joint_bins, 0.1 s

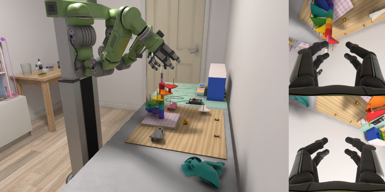R joints 27 0 88 54 92 -139 -71, 580 -286 1169, 61 36 -71, -50 86 0, 44, tips 18 -30 146, 18 30 146, -18 29 146, -18 -30 146. L joints -19 -40 93 86 59 -123 -62, 465 -9 1099, 50 -46 -73, 67 74 -1, 44, tips 18 30 146, 18 -30 147, -18 -29 147, -18 30 147. Torso joints 687. Base. Camera 762 -1156 1310, -32 89 -31, 94 33 -1

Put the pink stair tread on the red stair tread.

128 128 128 128 128 128 128 89 128 128 128 128 128 128 128 128 128 128 128 128 140 131 119 125 137 132 109 88 128 128 128 128 128 128 128 128 128 128 128 128 128 128 128 128
